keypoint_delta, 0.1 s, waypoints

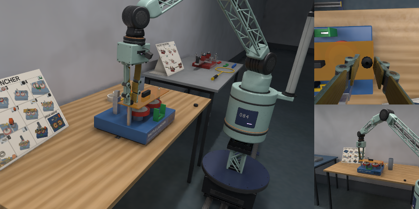R -80 377 1032, 0 100 0, -58 0 -81, 37. Base. Camera 570, 3 36 93, 100 -9 0

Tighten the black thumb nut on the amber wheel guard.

R500501500483500508518500491 B500500500
